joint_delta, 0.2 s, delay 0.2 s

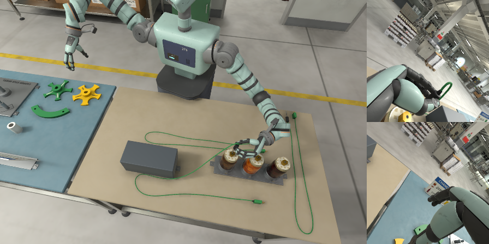R joints 24 126 -1 116 128 -67 52, 420 -359 317, 0 0 -100, 100 0 0, 81, tips 13 -10 103, 18 89 104, 3 90 105. L joints 6 52 32 94 131 -69 63, 472 442 230, 32 -95 -1, -93 -32 16, 11, tips 13 -27 104, 18 -50 105, 3 -52 105. Torso joints 262. Base. Camera 866 378 916, -50 -22 -84, -43 90 1

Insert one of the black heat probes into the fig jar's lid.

L493515493503483494499489t500486495i499510497m500505498 B500500500
